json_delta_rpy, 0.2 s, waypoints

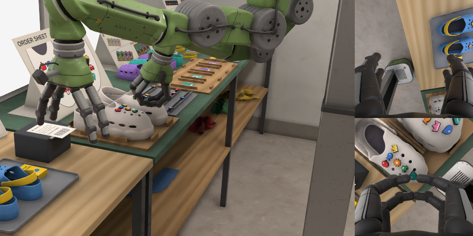R 441 106 112, 29 -6 -96, -75 -63 -19, 9, tips 19 -13 131, 18 12 132, -18 6 128, -18 -6 128. L 414 594 227, 0 0 -100, 97 -26 0, 126, tips 18 74 147, 18 -74 147, -18 -74 147, -18 74 147. Base. Camera -87 1448 626, 28 -89 -36, -95 -32 4

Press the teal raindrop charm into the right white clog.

{"right": {"position": {"x": -5.5, "y": 26.8, "z": -6.8}, "rotation": {"roll": 0.1, "pitch": -0.6, "yaw": -1.0}, "grip": 0.00, "thumb": {"thumb_x": -0.2, "thumb_y": 7.7, "thumb_z": -4.9}, "index": {"index_x": -1.0, "index_y": -10.0, "index_z": -6.0}, "middle": {"middle_x": 0.0, "middle_y": -4.0, "middle_z": -2.1}, "ring": {"ring_x": 0.0, "ring_y": 4.0, "ring_z": -2.1}}, "left": {"position": {"x": -0.1, "y": -0.1, "z": 0.0}}, "base": {"forward": -0.1, "left": -0.1, "turn_left": 0.0}}
